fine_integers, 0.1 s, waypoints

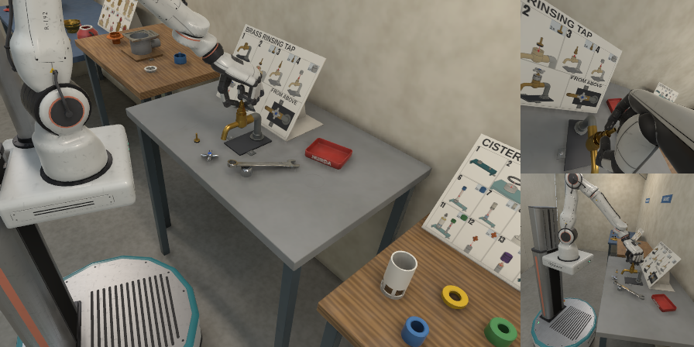R 546 141 987, 4 -1 -100, 98 -19 4, 4, tips 25 45 155, 26 79 158, 9 62 94, -14 58 84, -30 58 76. Base. Camera 223 -875 1570, 28 73 -62, 94 -33 4
54633,14067,98673,24008,19737,350,402,2475,4534,15512,2601,7892,15756,932,6240,9396,-1414,5778,8382,-3019,5769,7563,0,0,0

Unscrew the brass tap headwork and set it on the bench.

54656,14060,98805,24046,19705,392,0,2522,5407,15078,2788,6889,15205,930,6238,9126,-1392,5855,8113,-2987,5823,7372,14,-46,-1
